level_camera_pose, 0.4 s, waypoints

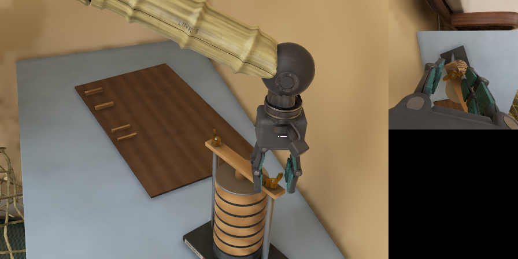R 148 648 749, -1 100 1, -100 -1 1, 48. Base. Camera 942, 0 58 81, 100 0 0
R537662437499600501400499501048 B500500500

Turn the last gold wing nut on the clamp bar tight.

R537662437499600501435500424048
